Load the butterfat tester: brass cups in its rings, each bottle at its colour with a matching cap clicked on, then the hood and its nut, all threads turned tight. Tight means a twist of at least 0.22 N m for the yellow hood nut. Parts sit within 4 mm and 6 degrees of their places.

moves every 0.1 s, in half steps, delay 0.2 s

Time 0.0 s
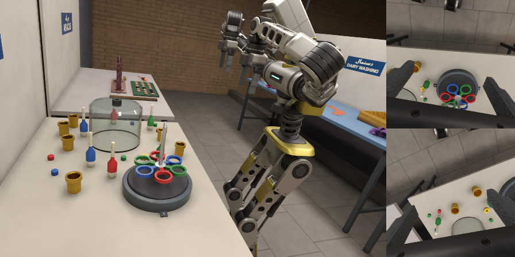C523 R542541535500600500514500401110e550499605 L557546471500600500514500401110e584509407

hold
R500500500500526500500 L500500500500474500500
R500500500500568500500 L500500500500434500500
R500500500500592500500e520476501 L500500500500408500500e513482500
R500500500500598500500 L500500500500400500500
R500498500500600500500 L500500500500400500500
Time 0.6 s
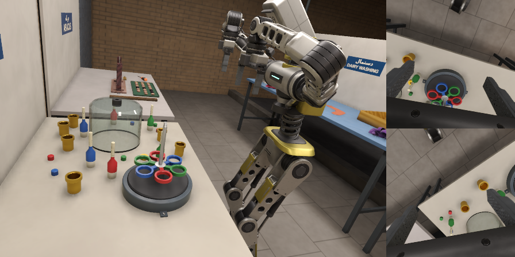C523 R542541535500600501472501404110e552496606 L557546471500600500553500415110e585507407

R500500500500602500500e522472500 L500500500500400500500e514480503
R500500500500600500500 L500500500500400500500
R501500498500600500500 L502498501500400500500
R500500500500600500500e524472496 L500500500500400500500e516480503
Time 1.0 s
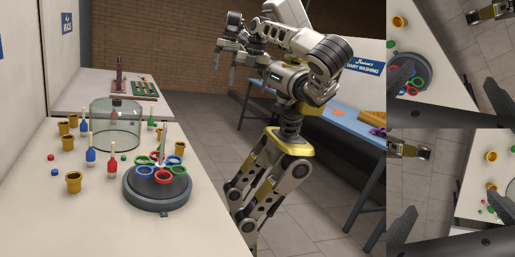C523 R542541535500600501414500449110e557490605 L557546471500600500597500474110e588503407

R500500500499600502500 L498500499500400500500
R502498501499600502500 L500500500500400500500
R500500500500600500500e529472492 L500500500502400501500e517480506
R498500499500574500500 L500500500500426500500
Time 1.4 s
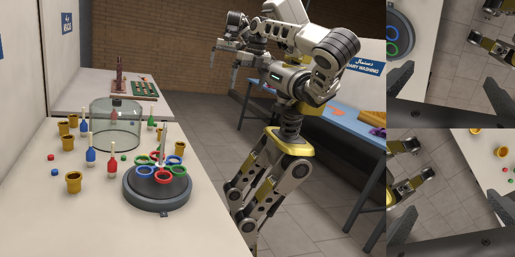C523 R542541535500600500403499523110e562485604 L557546471500600500588500548110e591499408

R500498500500534500500 L502500501500466500500
R500500500 L500500500
hold
hold
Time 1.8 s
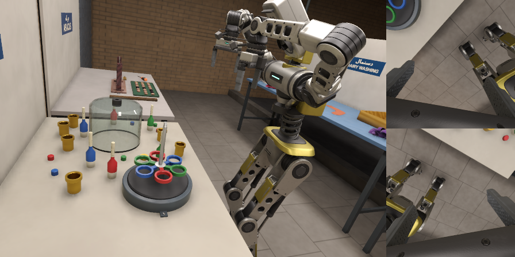C523 R542541535500600500416500554110e565482603 L557546471500600500567500575110e593497409

L494508504501504503500
L485520508503506504500
L473540514506508505500
L461560521509512509500
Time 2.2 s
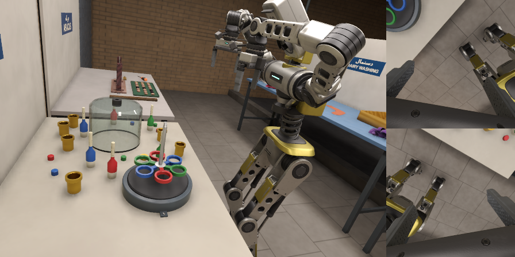C523 R542541535500600501416500554110e565482603 L555548472499600501568500573110e591498409

L451574527510516512500
L444580532512516512500e461528507
L443582534514516512500e460532509
L443582534514516512460e458538508
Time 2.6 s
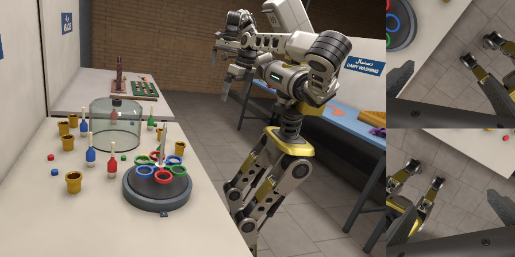C523 R542541535500600501416500554110e565482603 L545564478492599509576500565110e584503409

L441582533514516512460e457542510
L440580535516516512467e458546513
L442580536517516511500e460550514
L444580537517516511500
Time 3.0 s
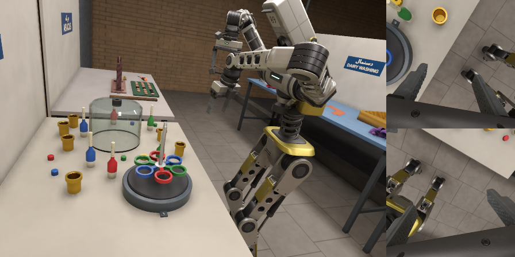C523 R542541535500600501416500554110e565482603 L533581485486597521583500556068e574512412

L444580537517516511500
L441580538517516511500
L441580538517516511500
L444578537518516509500
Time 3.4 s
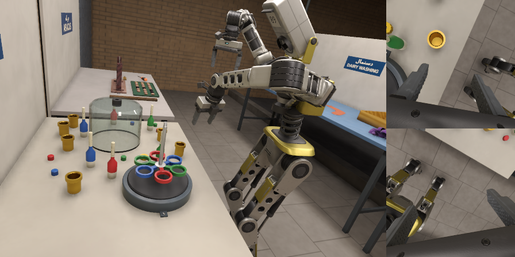C523 R542541535500600501416500554110e565482603 L521599494483592535589500545068e566525416

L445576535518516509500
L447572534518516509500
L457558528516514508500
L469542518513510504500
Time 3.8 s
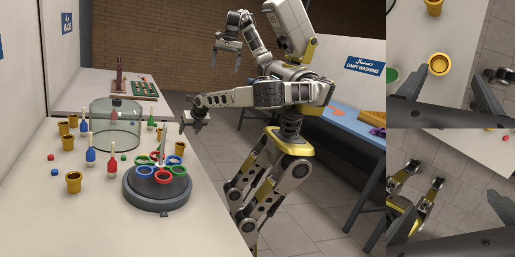C523 R542541535500600501416500554110e565482603 L509616501483586549594500533068e560542422

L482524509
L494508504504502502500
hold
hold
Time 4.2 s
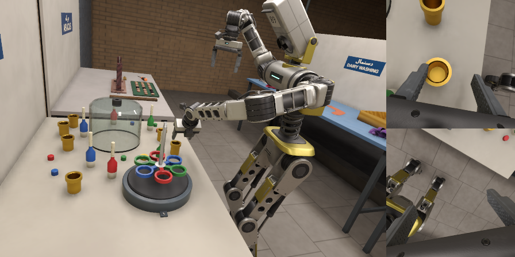C523 R542541535500600501416500554110e565482603 L505622504484582555596500528068e559549425

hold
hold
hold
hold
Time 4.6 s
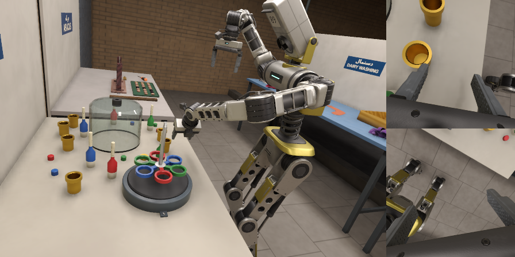C523 R542541535500600501416500554110e565482603 L505622504484582555596500528068e559550425

L497500501
L489496504496498498500
L479490510492496498500
L461490516487492496500
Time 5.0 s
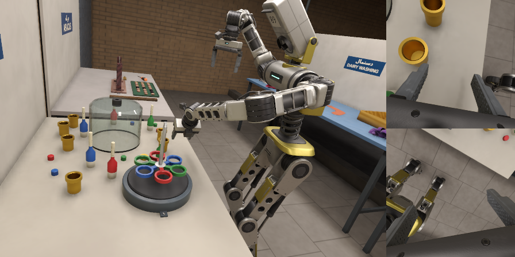C523 R542541535500600501416500554110e565482603 L504621504484582554596500529068e559549426

L442494518483490494500
L430500515485488495500
L431506508487488496500
L449512504490490497500
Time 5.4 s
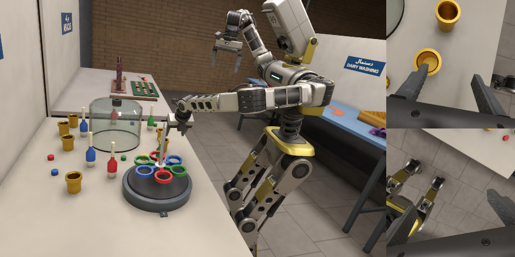C523 R542541535500600501416500554110e565482603 L492620508484588544594500535068e552547439

L467510504494492499500
L484506501
L494502499
hold
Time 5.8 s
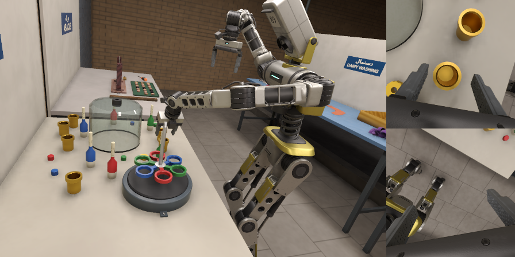C523 R542541535500600501416500554110e565482603 L484622509483591538591500541068e550549448

hold
L502512501
L500526500
L500532500
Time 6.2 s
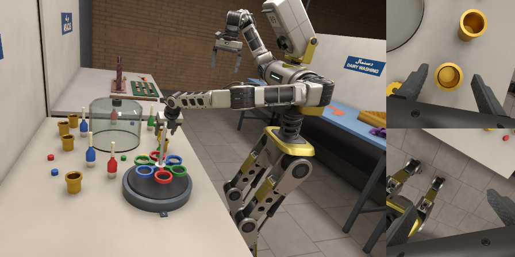C523 R542541535500600501416500554110e565482603 L484623508483591538591500541068e550550448

L500530500
L502522501
L500512500500500500460
L500508500500500500460
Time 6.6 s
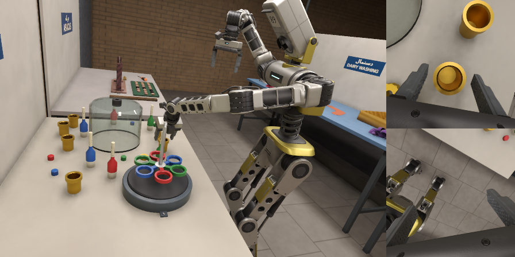C523 R542541535500600501416500554110e565482603 L484629508483591538591500541068e550554450

L500504500500500500460
L500502500500500500490
L500502500500500500490
L500502500500500500490
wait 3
L500486500
L504468496500498500500
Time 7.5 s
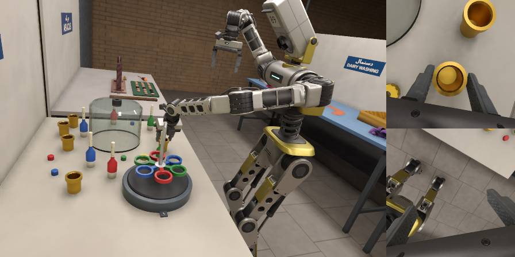C523 R542541535500600501416500554110e565482603 L484630508483591538591500541051e550554451

L514448480500494500500e502450454
L531440460500490500500
L544442439500484500500
L552452426501480498500
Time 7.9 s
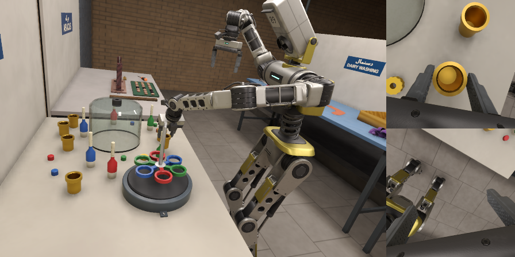C523 R542541535500600500416500554110e565482603 L488620504481591537590501545051e551545441

L552456417501476498500
L548456412501472498500
L539454408500470500500
L527454404500470500500
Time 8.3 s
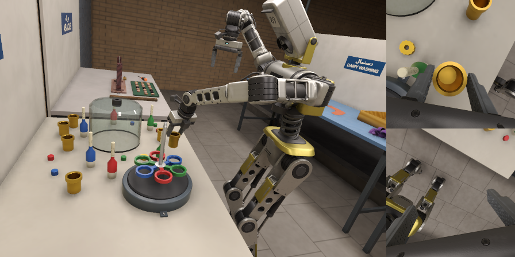C523 R542541535500600500416500554110e565482603 L499610486475591534580500560051e561533421

L513454402500468500500e560466442
L503458399500464500500e553470455
L493472401498466499500
L486488406499470497500
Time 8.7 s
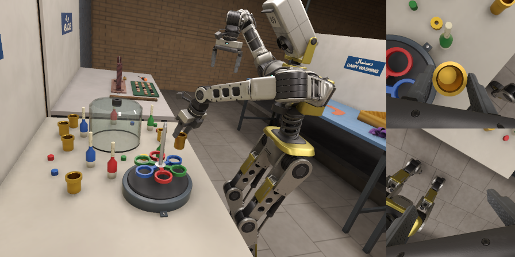C523 R542541535500600500416500554110e565482603 L502600465467590527563500578051e574526408

L487500427500478500500
L491506451500486500500
L495506475500492500500
hold
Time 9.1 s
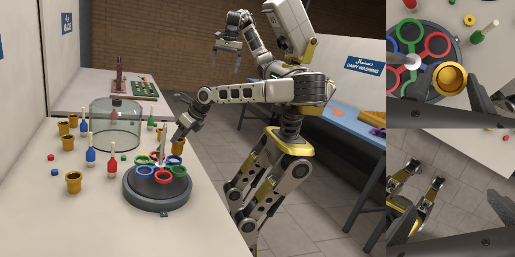C523 R542541535500600501416500554110e565482603 L500600449463591521548500587051e579526404

hold
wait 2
L498506499
L496514498
L496520498
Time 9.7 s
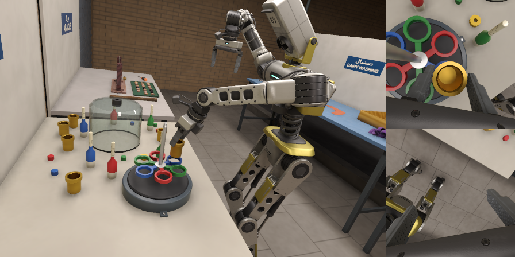C523 R542541535500600501416500554110e565482603 L500600448463591520547500588051e579527404

L498520499
L500526500
L502532501
L502536501
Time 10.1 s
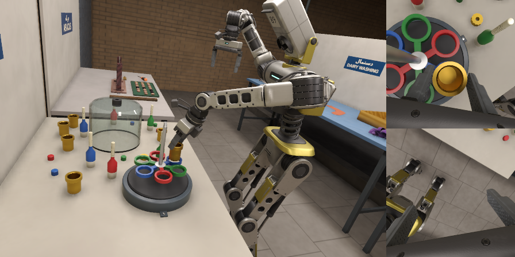C523 R542541535500600501416500554110e565482603 L499604448463591520547500588051e578529404

L500538500
L500532500
L500526500
L500516500
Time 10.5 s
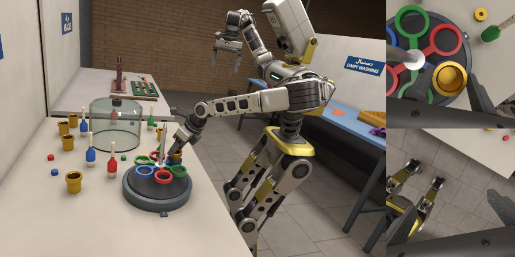C523 R542541535500600501416500554110e565482603 L499613448463591520547500588051e577532405

L500510500500500500510
L500504500500500500509
hold
hold
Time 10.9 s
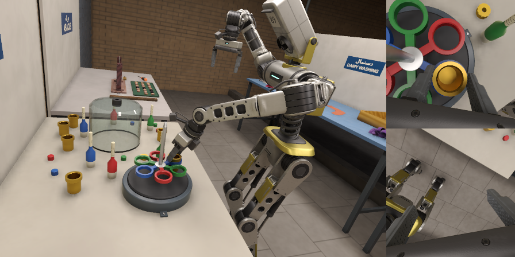C523 R542541535500600501416500554110e565482603 L499616448463591520547500588061e576534405

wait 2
L500484500e503486499
L501470503
L503468521498502499500
L506476546498504499500
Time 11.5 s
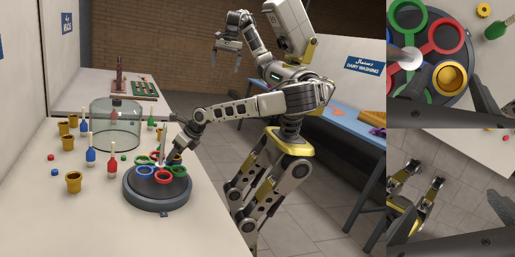C523 R542541535500600501416500554110e565482603 L499614448463591520547500588060e576531405

L506488574498504499500
L504500596499506497508
L499506606501506498500e447492552
L495510609500506500500
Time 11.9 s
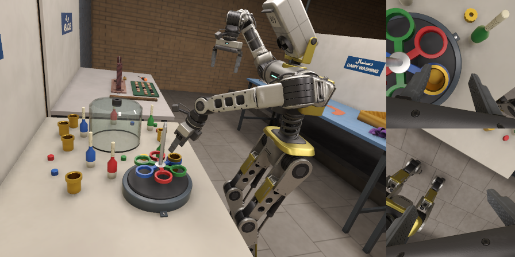C523 R542541535500600501416500554110e565482603 L500610460464591520550500587060e571529410

L489510608501506503500
L481510607503506504500
L475510606504508504500
L468510605504510506500e458516575
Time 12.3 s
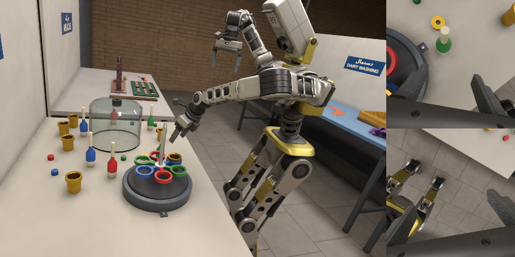C523 R542541535500600501416500554110e565482603 L499612484465591522554500584068e559530425

L463512602505510507500e461524579
L458512599507512508500e469532576
L453516600508516511500e474542579
L454520598508520511500e482550578
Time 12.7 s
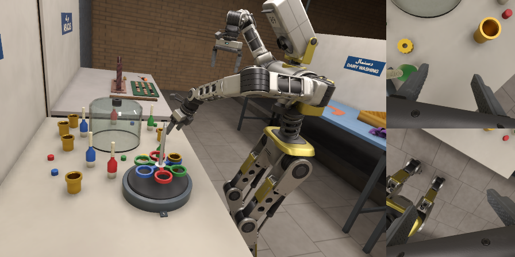C523 R542541535500600501416500554110e565481603 L491614507463589528560500580068e550535442

L456520594508524511500
L462524586509524509500
L474524565506520505500
L484516541504516504500
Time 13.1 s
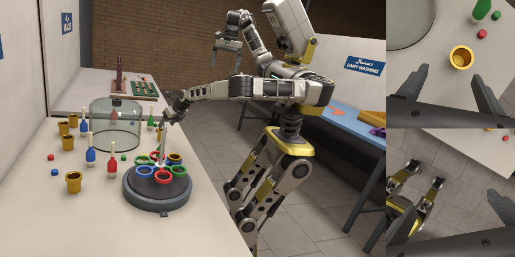C523 R542541535500600501416500554110e565482603 L482618528462584539572500570068e548548459

L493508519
hold
L498500499
hold
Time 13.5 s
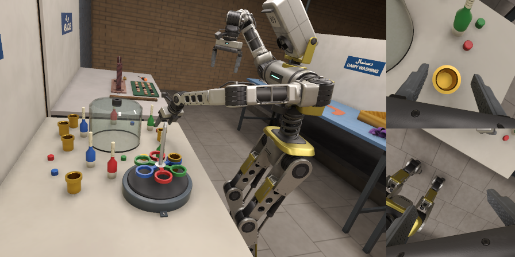C523 R542541535500600501416500554110e565482603 L479622536464582545578500563068e548553465

L498502499
L499512497
L499524497
L499532497
L500532500
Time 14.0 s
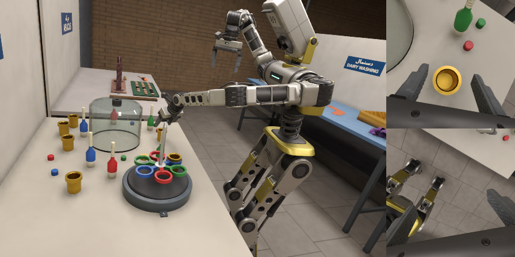C523 R542541535500600501416500554110e565482603 L479623536464582545578500563068e549555466

L500522500499500502500
L500512500499500502460
L498508499500500500460
L500504500500500500460
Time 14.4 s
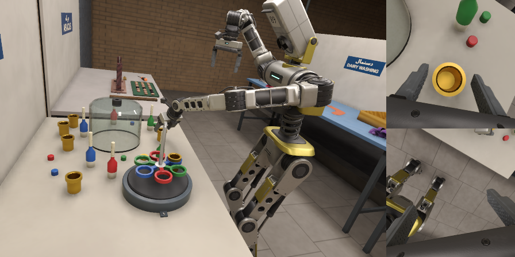C523 R542541535500600501416500554110e565482603 L479629536464582545578500563068e550558468

L500504500500500500490
L500504500500500500490
L500504500498500499490
hold
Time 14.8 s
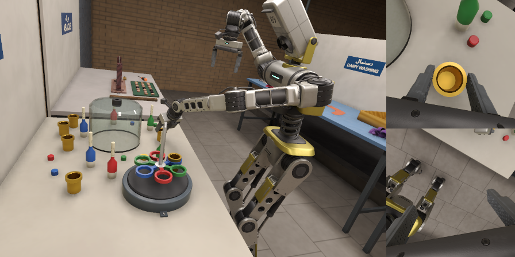C523 R542541535500600501416500554110e565482603 L478629536463582545578500563050e550558468

hold
hold
L501486498
L503468495
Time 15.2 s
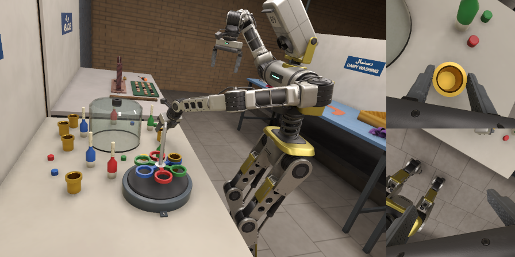C523 R542541535500600501416500554110e565482603 L478629536464582544578501563050e550558468

L508446475
L519436452
L526438428
L533448416503502499500
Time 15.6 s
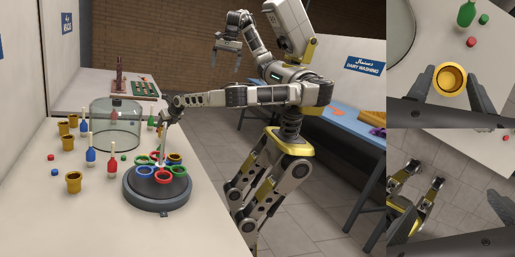C523 R542541535500600500416500554110e565482603 L480619530463582544578501563050e548549458

L536456409
L538460405e531460401
L536464404498502499500e539464408
L537466402e546474411
